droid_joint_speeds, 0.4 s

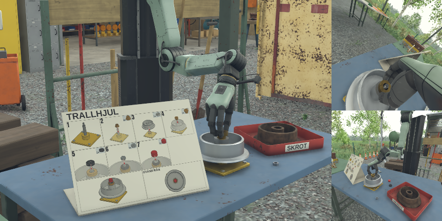R joints -24 11 91 -35 -90 70, 590 102 134, 0 0 -100, 64 -77 0, 36, tips 20 28 148, 30 83 150, 8 84 150, -13 51 67. Torso joints 827. Base. Camera 2029 -529 614, -93 27 -25, 28 96 0

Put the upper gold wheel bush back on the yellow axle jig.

[0.00, 0.00, -0.10, 0.00, 0.08, 0.05, 0.82, -0.002, 0.001, 0.000, 0.003, 0.000, -0.001, 0.000, 0.000, 0.000, 0.000, 0.000, 0.000, 0.000, 0.000, 0.000, 0.000]
